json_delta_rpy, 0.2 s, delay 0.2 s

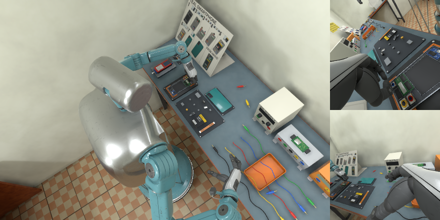R 268 -325 226, 0 82 -57, 100 0 0, 96, tips 15 -12 123, 21 106 124, 4 106 125. L 474 213 39, 0 0 -100, 0 100 0, 0, tips 18 -38 106, 19 -56 108, 6 -44 74. Base. Camera 98 -472 1224, 10 46 -88, 84 -52 -17

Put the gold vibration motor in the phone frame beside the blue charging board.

{"left": {"position": {"x": -9.8, "y": -10.9, "z": 4.0}, "rotation": {"roll": 0.0, "pitch": 0.1, "yaw": 3.5}, "grip": 0.07, "thumb": {"thumb_x": 0.0, "thumb_y": 2.9, "thumb_z": -0.1}, "index": {"index_x": -0.5, "index_y": -3.0, "index_z": 0.0}}}
